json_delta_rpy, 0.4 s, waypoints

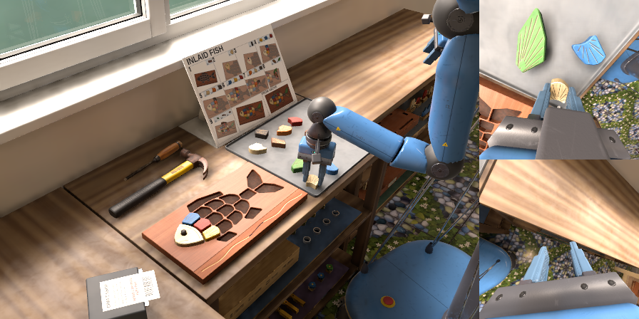R 442 -292 200, 47 -10 -88, 64 -65 42, 42. L 308 345 26, 0 -1 -100, -83 -56 0, 33. Base. Camera -441 1143 876, 66 -47 -59, -58 -82 1

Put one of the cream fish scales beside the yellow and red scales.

{"right": {"position": {"x": 0.7, "y": 0.5, "z": 0.0}}, "left": {"position": {"x": 3.3, "y": 22.1, "z": 40.0}, "rotation": {"roll": 0.0, "pitch": -0.1, "yaw": -0.2}, "grip": 0.00}, "base": {"forward": 0.2, "left": 0.0, "turn_left": 0.0}}
